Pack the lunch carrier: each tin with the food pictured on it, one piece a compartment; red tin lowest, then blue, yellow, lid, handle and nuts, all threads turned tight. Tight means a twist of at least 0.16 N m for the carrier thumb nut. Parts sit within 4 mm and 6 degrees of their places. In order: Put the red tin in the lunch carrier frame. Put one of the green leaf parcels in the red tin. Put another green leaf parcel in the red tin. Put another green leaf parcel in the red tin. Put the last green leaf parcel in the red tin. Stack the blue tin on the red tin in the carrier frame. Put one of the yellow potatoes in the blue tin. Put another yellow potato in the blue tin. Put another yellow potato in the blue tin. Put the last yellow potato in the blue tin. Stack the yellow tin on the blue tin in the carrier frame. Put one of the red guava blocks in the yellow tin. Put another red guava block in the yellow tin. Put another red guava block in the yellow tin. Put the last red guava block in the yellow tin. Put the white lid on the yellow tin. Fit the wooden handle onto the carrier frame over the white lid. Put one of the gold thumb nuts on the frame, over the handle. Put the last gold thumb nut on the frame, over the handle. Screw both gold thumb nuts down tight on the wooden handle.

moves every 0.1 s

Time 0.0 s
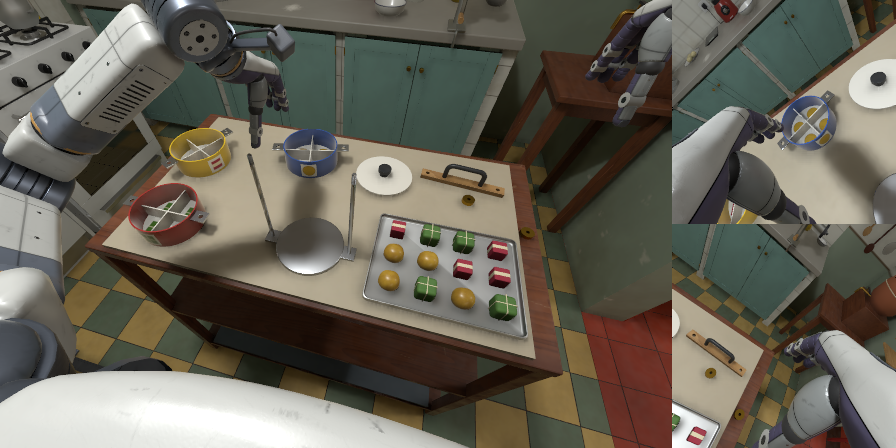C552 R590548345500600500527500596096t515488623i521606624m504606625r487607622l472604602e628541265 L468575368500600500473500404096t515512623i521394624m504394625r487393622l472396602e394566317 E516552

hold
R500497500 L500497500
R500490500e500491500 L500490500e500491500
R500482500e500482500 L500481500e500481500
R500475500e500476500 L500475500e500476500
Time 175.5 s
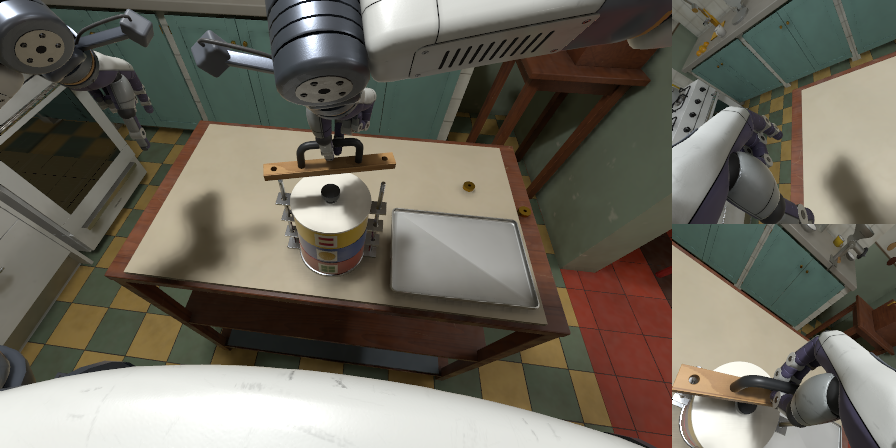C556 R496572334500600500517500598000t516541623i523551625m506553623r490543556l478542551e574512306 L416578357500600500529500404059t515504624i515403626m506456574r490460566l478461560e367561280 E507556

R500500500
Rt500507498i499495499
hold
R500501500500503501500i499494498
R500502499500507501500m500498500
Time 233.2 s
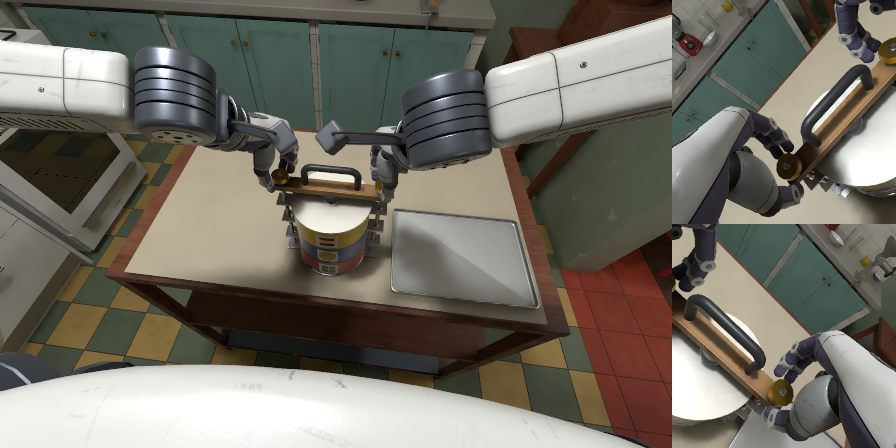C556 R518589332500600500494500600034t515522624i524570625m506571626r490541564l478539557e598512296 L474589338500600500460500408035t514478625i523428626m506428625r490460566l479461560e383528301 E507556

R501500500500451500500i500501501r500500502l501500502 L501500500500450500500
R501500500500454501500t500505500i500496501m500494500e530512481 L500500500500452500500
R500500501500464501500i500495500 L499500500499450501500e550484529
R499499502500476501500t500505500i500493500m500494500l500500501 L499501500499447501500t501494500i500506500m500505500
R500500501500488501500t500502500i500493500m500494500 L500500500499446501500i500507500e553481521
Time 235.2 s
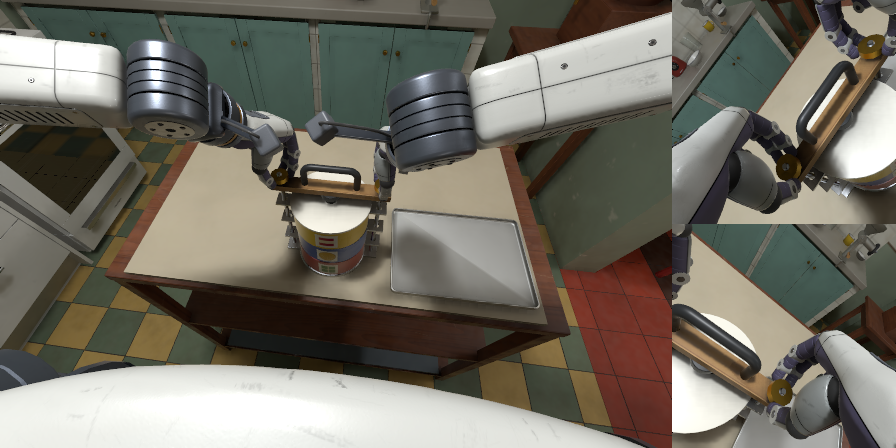C556 R518589332500600500516500599022t514527624i524564625m506564625r490542557l479540552e595515299 L474589337499600500442499419022t514472624i525436626m506436625r491459558l479460553e382525298 E507556

R500500500500543499500l500501499 L500499500500540499500i498509497l500499498
R501500500500548500500t503511498r500501499e453487514 L501499500500531499500r499499498
R500500500500552500500 L501499500500521499500t501493498i499506498m500503498r500499499
R500499500500554499500e457498512 Lt500498500i500501500m500501500r500500501l500500501
R500500500499551499500t503508498i499496499m500497499 Lt500501500i500498500m500498500
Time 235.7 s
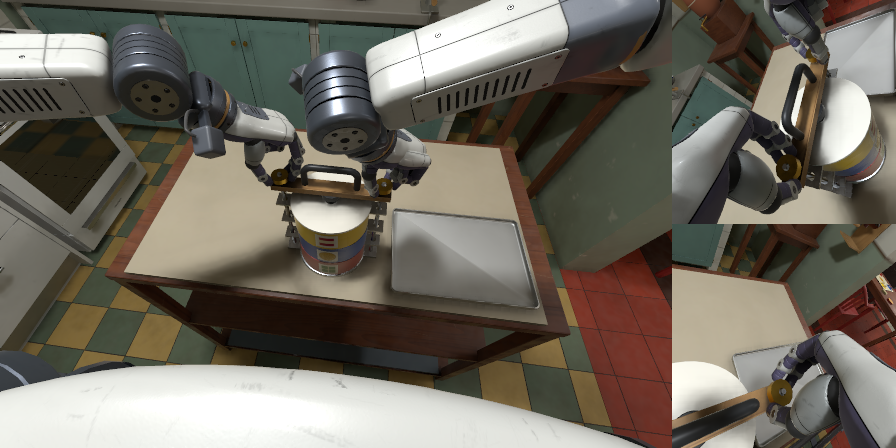C556 R518589332500600501580500560022t514527624i524564625m506564625r490543556l478541551e574512306 L474589338500600500415500448022t514473624i525436626m506436625r490458557l478459552e378529295 E507556

R500500500499538500500t501502500i500499500m500499500e476503506 Lt500503500i500496500m500496500
R500500500500523500500t500498500i500501500m500501500e484495501 L500499500500501500500t500505500i500494500m500494500
R500499500500504500500t500496500i500503500m500503500e491487495 Lt501506500i500492500m500494500r500500502l500500502
R500500500500488500500t501495500i500506500m500506500r500500501l500500501e500488494 L500500500500500500500t501502500i499496500
R500500500499469500500t501496500i500506500m500506500r500500503l501498503 Li499499499r500501506l501502504
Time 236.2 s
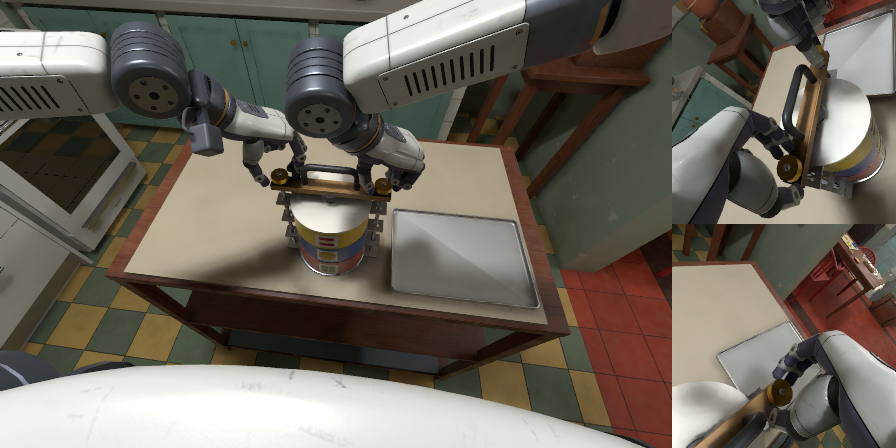C556 R518589332500600500592500539031t514522624i524568626m506569625r490543557l478541552e568509306 L474588338500600500414500448036t514479625i524428626m506428625r490459560l478459555e378529295 E507556

R500500500499455500500t501499500r500499504l501498505e530500494 L501500500500498500500
R501500500500448500500r500497504l500499503 L501501500500493500500t501499500r500501504l501502503
R501500499500447501500r500498504l500500502 L501501500500485501500l500500502
R500500499500452500500m501500500r500498504l500500502e542502485 L500500499499474501500r499500502l500500502e503502505
R499500499500457500500 L500500499499465501500e505512512
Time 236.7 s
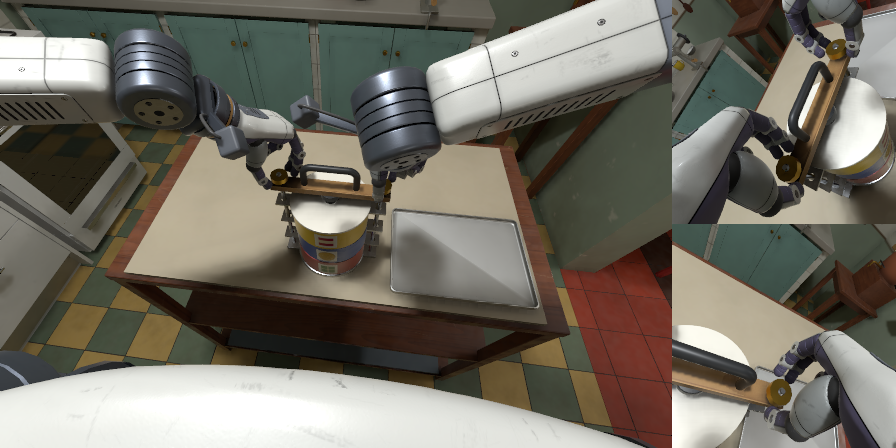C556 R518589332500600500537500593034t515522624i524571626m506571625r490540563l478539556e585510301 L474589338500600500427500432034t515478625i524429625m506428625r490460565l479461559e378529296 E507556

R499500500500456500500r500500502 L499501500500458500500e513511519
R500500501499452501500r500500502l500500502 L499501501500451500500
R501501501500449501500e545515477 L501500501500448500500
R502501500500450501500r500501501 L502499500500450501500
R501500500500456501500t500505500i500494500m500495500l501500501 L501500500500451501500
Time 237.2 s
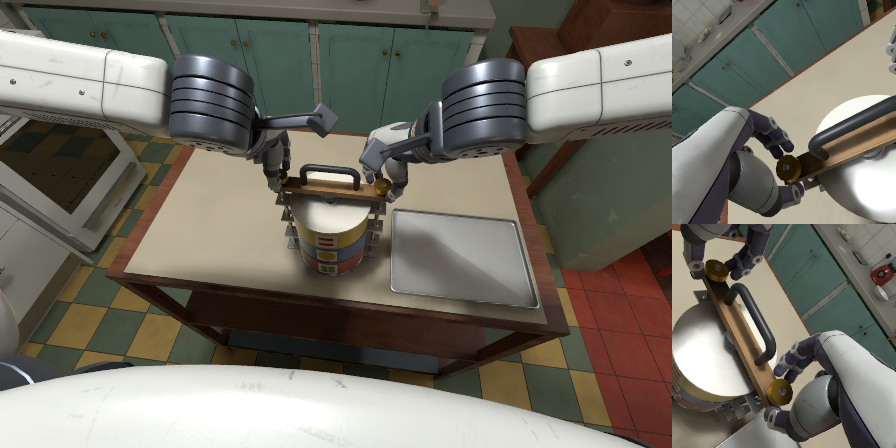C556 R517589332500600500449500586034t515522624i524571626m507571625r490540566l478539559e606515292 L474588338501600500507500400034t515478625i524429625m506428625r490460566l479461559e390528309 E507556

R500499501500468501500 L499500500500450501500e549487530
R499499501500480501500t500505500i500494500m500495500 L498501500499447501500t500494500i500504500m500505500e554477524
R500500501500491500500t500501500i500494500m500495500 L499501500499446501500e556460513
Rt500500499i500494500m500495500 L500500500499450501500i500504500m500505500e552455503
Ri500494500m500495500 L500499500500463501500t501500500i500504500m500505500
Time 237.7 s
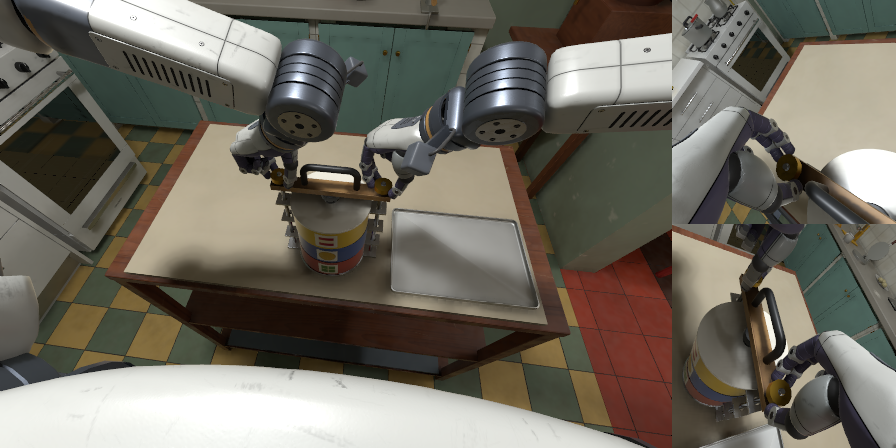C556 R518588332500600500429500571024t515525624i525563626m507564626r490540566l479539559e611518289 L474589338501600500581500442026t514474625i524433625m506433625r490460566l479461559e415514318 E507556

Rt500504499i499497499m500498499 L499499500500478501500i500504500m500505500
R499501500t500508499i498495498m499497498r500500498l500500499 L499500500499490501500i500504500m500501499
Rt500512498i498494497m499496497r500500497l500500497 L500500500t500495499i500500499m500501499
Ri499495498 Lt501489498i500500499m500501499r500500498l500500499
Rt501512498r500500497l501500497 Lt501486497i499502499m500504499r500500497l501500497
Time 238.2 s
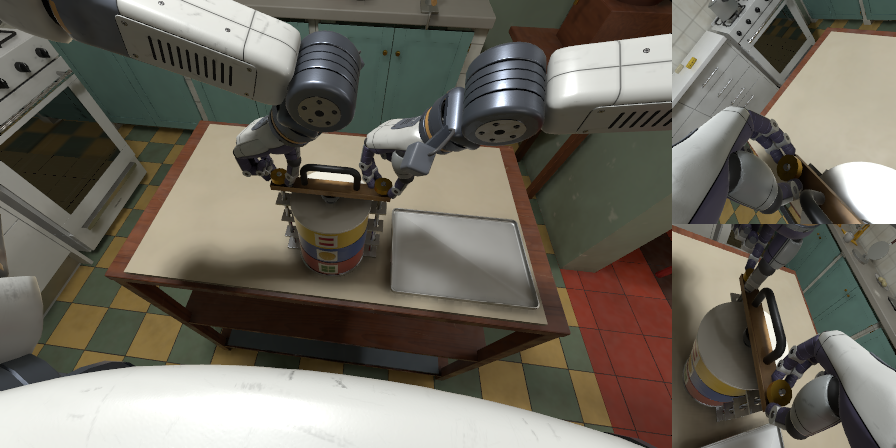C556 R518588332500600500429500571022t515526624i524563626m506564625r490540563l479539557e611518289 L474588337500600500588500453023t515473624i524434625m506435625r490460565l479461559e420512319 E507556

Rt501510498r500500497l501501498 Lt501491498
Rm500495498l501501498 L499500501500504500500t501493499r500500497l501499497
Rr500500497l500500498 L499500501500511499500m500503499r500500497l501500497e494496496
L499500501500525499500t501493498
Rr500501497l500500498 L500501501500541500500t500492498i500502500r500500497l500500498
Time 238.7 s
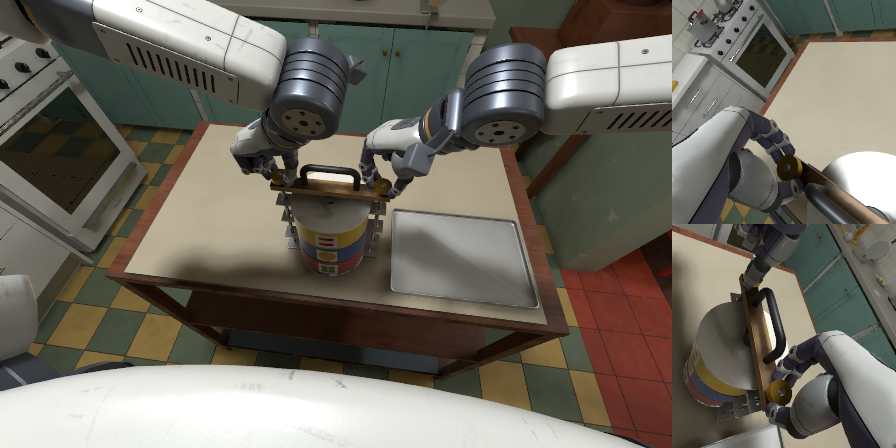C556 R518589332500600500429500571022t515526624i524563626m506564625r490540559l479540554e611518289 L474589338500600500575500434023t515473625i523434625m506436625r490460561l479461554e417511317 E507556

R500501501500504500500 L500501500500551500500e460503484
R500500501500511500500 L500500500500554499500
R500501500500524500500i499494498m500495499r499501498l500501499e493502507 L500500500500553499500r500499499l500499499
R500501500500539500500 L500500500500552500500i500504499m500504499e449517472
R501501501500548500500 L501500500500551500500t500491498r500499499l500499499
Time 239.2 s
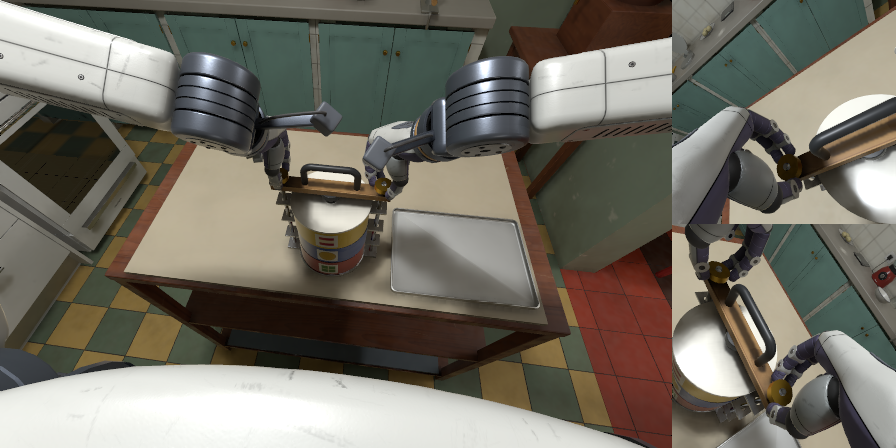C556 R518588332500600500463500593022t514527624i524562625m506564625r490542556l478541552e608518291 L474588338499600500492500400023t515473624i524434625m506435625r490460559l478460553e395516307 E507556

R501500501500551500500r500502499l500501499 L501500500500551499500t500490498i499505499r500499498l500499499e457520470
R500500500500549499500 L500500500500549499500m500505498
R501500500500546499500 L501500500501546499500l500499499
R501500500500542500500 L501500500500541499500r500499499
R501501500500544500500e457490514 L501500500500532499500t500493498i500504499m500504498
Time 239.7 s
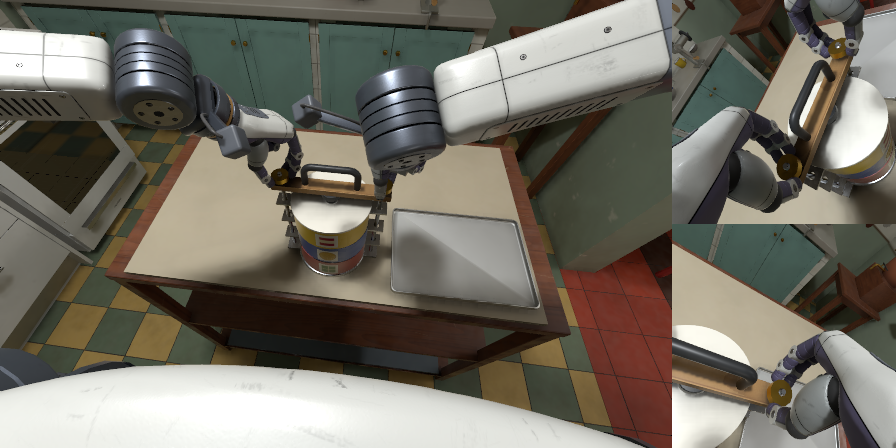C556 R518588332500600500535500594022t514526624i524562625m507564625r490543556l478542551e588513302 L474588338500600500428500431022t515472625i524434626m506435625r490459557l478458551e379525295 E507556

R501501500500549500500 L501499500500523500500t500495499i500503499m500503499
R500500499500553499500e457498513 L501499499501513500500t500498500i500501500m500501500
R500500499500553499500t502509498i499495499m500496498 Lt501500500i500499500m500499500r500501500
R500500499500541500500t501503499i500498499m500498499e474504508 Lt500502500i500497500m500497500
R500500499500526500500t500499500i500501500m500501500e483497502 Lt500504500i500495500m500495500
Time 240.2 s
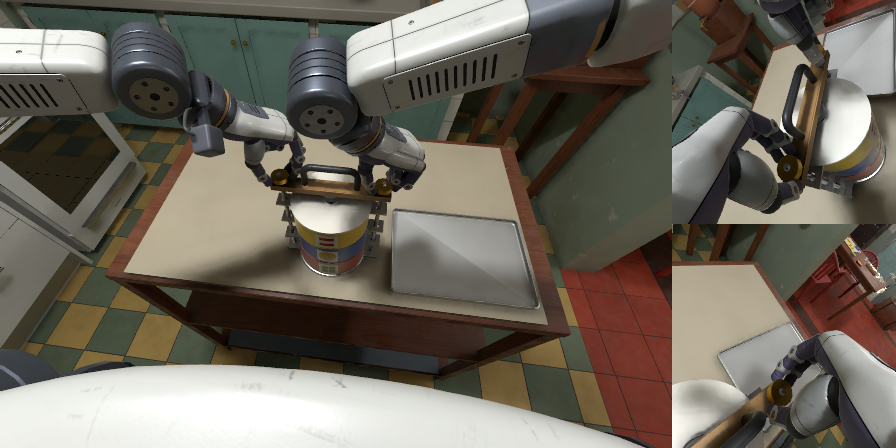C556 R518589332500600500595500532023t514526624i524563625m507565625r490543556l478542551e570513307 L474588337500600500414500448027t515475625i524432625m506433625r490459557l478458551e378527294 E507556

R500500499500509500500t500497500i500503500m500502500e489488496 Lt500505499m500494500r500500503l501502502
R500500500500493500500t500495500i500504500m500504500 Lt500503499m500496500r500501503l500501503
R500500500500474500500t501494500i500508500m500507500r500498504l500499503 Lt500501500r500501507l501502506
R501500501500458500500t501498500m500505500r500499503
R501500500500449500500i499504500r500498507l501498506 L501500501500495500500l500500503e500495499
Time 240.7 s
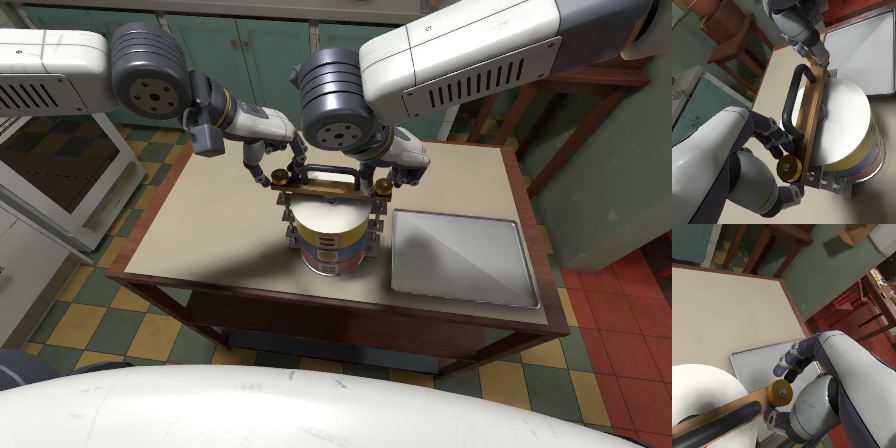C556 R518589332500600500577500564036t515521624i524571625m507572626r490542559l478541554e572509305 L474588337500600500415500448035t515478625i524429626m506428625r490460563l479461557e378527295 E507556

R501500500500447501500t500502500r500499504l500499503 L501500500500488500500r500500502l500500502
R500499499500450501500r500500504l500500503 L500500499500477501500r500500502e502501503
R500499499500455500500r500500502l500500502 L500501499499467501500e503512510
R499500500500456500500r500500502 L499501501499459500500l500500501e509514517
R499501501500453500500r500500502 L499500501500452500500
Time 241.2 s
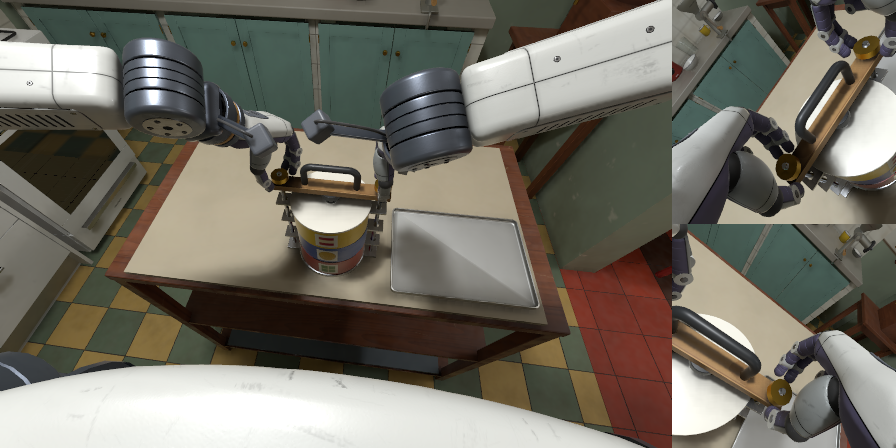C556 R518588332500600500504500600035t515522624i523572625m507572626r490541564l478540558e593510298 L474589338500600499452499412035t515478625i524429626m506428625r490460566l478461559e380529298 E507556

R500501501500450501500r500500502l501500501e546515478 L500500501500449500500
R502500500500450501500r500499501 L502500501500450501500
R502500500500453501500t500504500i500495500m500495500r500499501l501499501 L502500500500451501500
R500500501500464501500m500494500l500499501 L500500500500450501500e549486530
R499500501500477501500t500504500i500495500 L498501500500448501500t500494500i500505500m500505500
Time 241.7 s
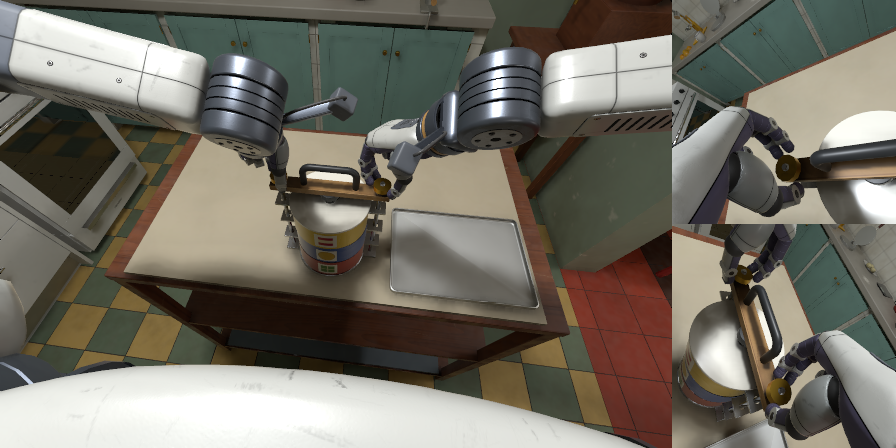C556 R517588332500600500434500575027t515525624i523567625m507567626r490540566l479539559e609517289 L474588338501600500537500407034t515478625i524429626m506428625r490460566l478460559e399523313 E507556

R499500501500489500500t500504500i500495500m500494500 L498501500499447501500i500506500e552479519
R500500500500496500500t500499500i500495500m500494500 L499500499499448501500t500494500i500506500m500505500e551471511
Ri500495500m500494500 L500498500500458501500t500499500i500506500m500505500
Rt500503500i500499500m500498499 L500499500499473501500i500506500m500505500
Rt500507499i500497499m499496498r500500499l500500499 L499501500499492501500i500501499m500505500
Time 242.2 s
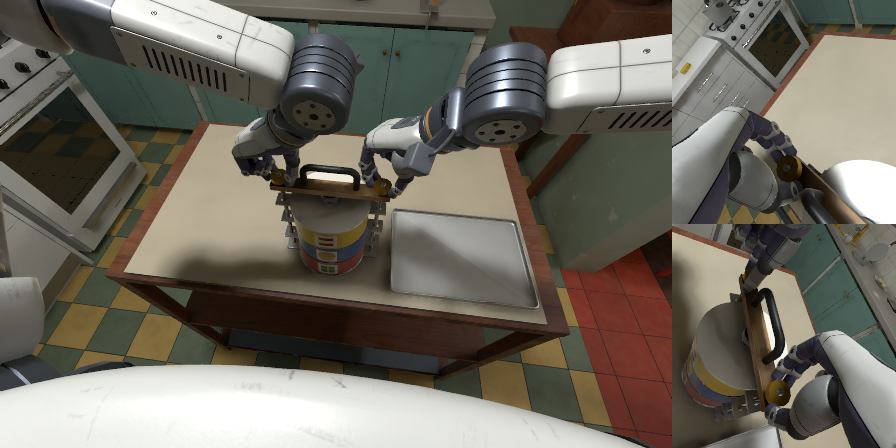C556 R518588332500600501429499570024t515525625i524564626m507564626r490540566l478539560e611518289 L474589338500600500587500451024t513476625i524437626m506436626r490460566l478460559e418515319 E507556

Rt501512498i499495498m499494497r500500497l501500497 L499501500499509500500t502494499i499502499m500501499
Ri499495498 L500500499500528500500t502488498i499503499m500501499r500500499l501500499
Rt501512497i499494498r500500497l501501497 L500500500500543500500t502486497i499505499m500502499r500500497l501500497
R500501500500506500500t501510497i499493498m500493497r500500497l501501497 L500500500500552500500t500490498m500502499
R500501500499513500500t501510498 L500500500500554499500r500500497e451508477
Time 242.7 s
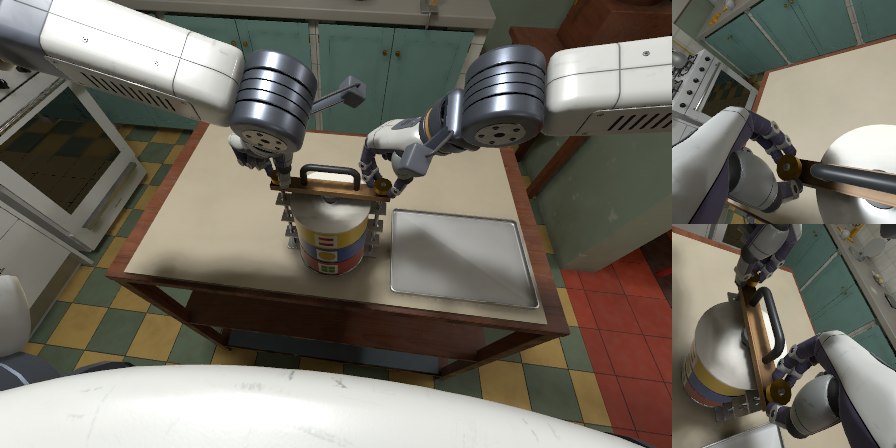C556 R518589332500600500431499572022t515527624i524564625m506563626r490540562l479540556e611518289 L474589338500600500550500414022t515473625i524436626m506436625r490460563l479460557e407517315 E507556

R500501500499527499500t501507499i499494499m500495499r500500497l500500498e491502510 L500500500500552499500t500490498m500503499r500500497l500500498
R500501500500541499500t502508499r500500497l500500498 L500500500500552500500t500488497i499507498m500504499l500500498
R500500500500550500500t502509498m500494498 L500500500500551500500r500500497l500500498
R500500500500552500500t502511497i499494498r500501498l500501498e459486523 L500500500500552499500t499489497r500500497l500499498e458520468
R500501500500549499500 L500500500500548499500t500491498i499506499m500503499l500499498
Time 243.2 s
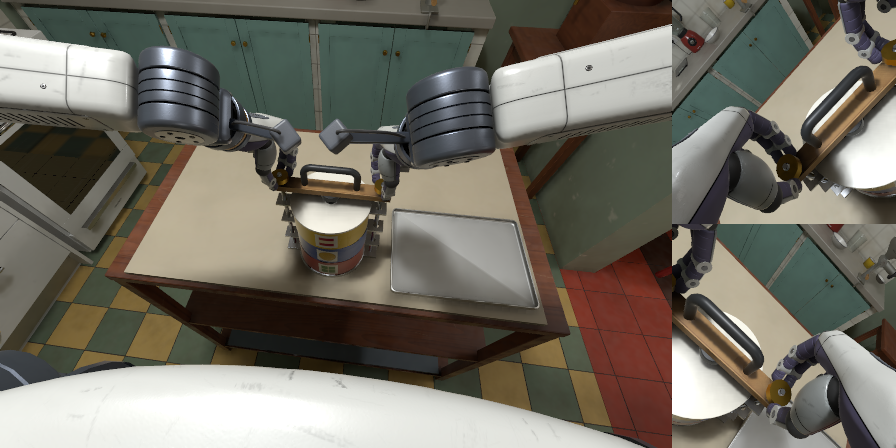C556 R518589332500600499501501600022t513526624i524563625m506563626r490541558l479540552e600516297 L474589338500600500454499411022t514473625i524436626m506436625r491460559l479460554e384524301 E507556

R500500500501545499500r500501498 L501499500500544499500i499506498r500499498l500499498
R500500500501543499500t503511498r499501499l500501499e457491517 L501500500500540499500t500489497i499507498m500504498l500499498
R500500500500547500500e454487513 L501499500500531499500
R500500499500551500500 L500499500501520499500t500493498i500504499m500502499
R500500499500554500500t504511498r500501499e458500513 L500499500501510500500t500498500i500501500m500501500l500500501
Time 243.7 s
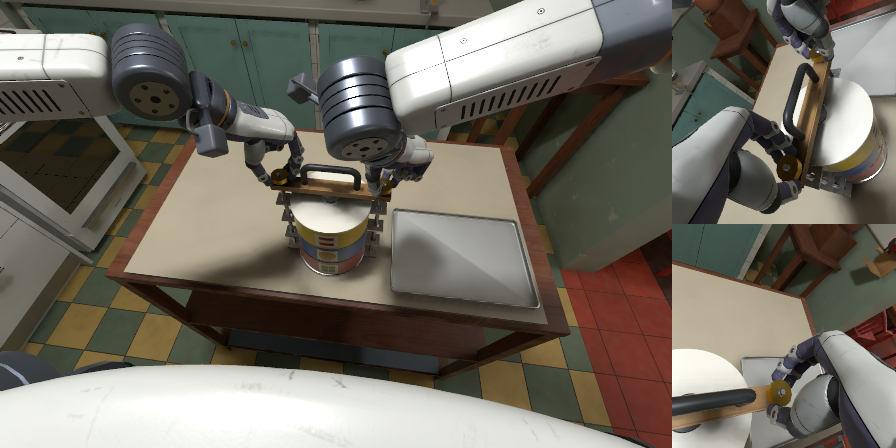C556 R518589332499600501574500567022t513526624i524563625m507563626r490542557l478542551e578511305 L474589338500600500415501447023t514473625i524436626m506436625r491459557l478459552e377529295 E507556

R499500500499551499500t503508498i499496499m500496498 L500499500500504500500t500501500i500498500m500498500
R499500500499538499500t501502500i500499500m500499500r500501500e475503507 Lt500503500i499497500m500496500
R499500500500523500500t500499500i500501500m500501500r500499501e483496501 Lt500505500i500493500m500494500r500500501l500501501
R499500500500504500500t500496500i500503500m500503500e492487495 L500500500t501505500m500494501r500502503l501502503
R500500500500488500500t500495500i500506500m500506500l500500501e500488494 Lt501502500i500496500m500496500r500501506l500500503
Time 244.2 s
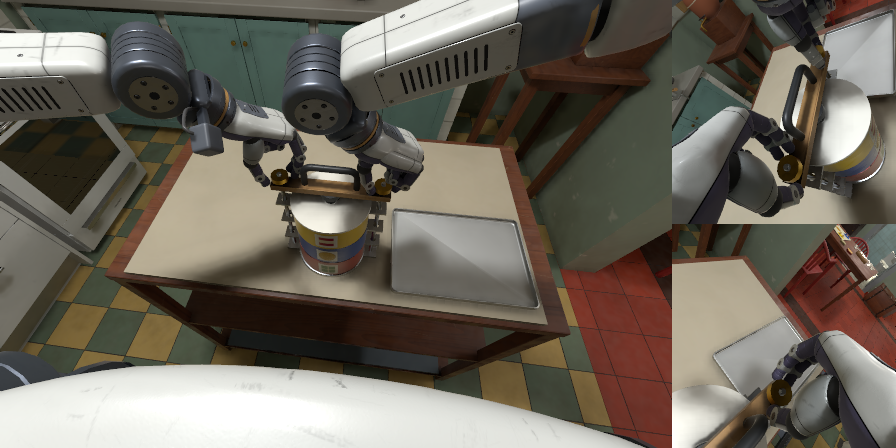C556 R518589332500600500595500531027t513524624i524566625m507566626r490541557l478542551e567510307 L474588338500600500414500448035t514479625i524429626m506429626r491461559l479460554e377530295 E507556

R500500500499469500500t501495500i500507500m500508499r500499504l500499501 Lm500499500l500500503
R500500500499455500500t501499500i500505500l500498505e531499493 L500500500500498500500t501499500l500500503
R500500500500447500500t502501500i500502500m500502500l500499503 L501500500500493500500r499499503l501501504
R501500500500447501500r500500505 L501500500500485501500
R500499500500451501500m500499500l501498503 L500501499500474501500e505503506
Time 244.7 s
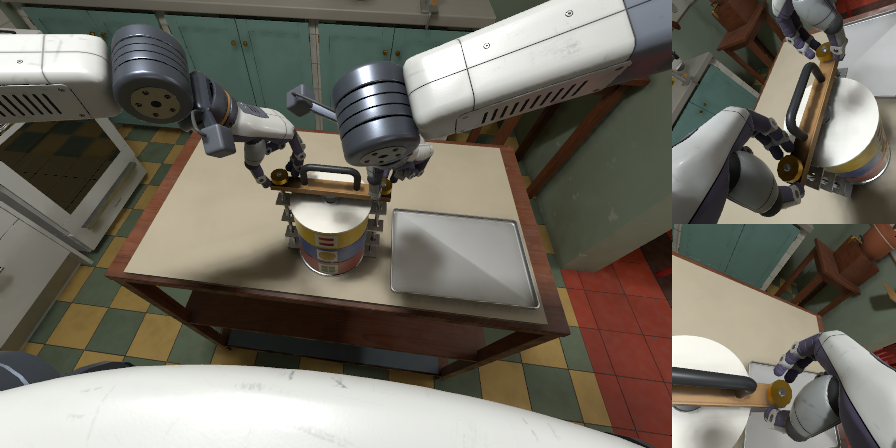C556 R518589332500600500544500590035t515522624i524571626m507572626r490540563l478540555e581509303 L474588338500600500423500436035t515478625i524428626m506429625r490460565l479460559e377529295 E507556

R500500499500454500500r500500504l501498503e543505483 L500501499500463501500r500500501e506513514
R500501499500455500500l501499503 L500501500500456500500
R500500500500451500500e546511478 L500500501500450500500
R501500501500450501500 L500500501500449500500
R502500500500451501500l500500501 L501499500500450500500
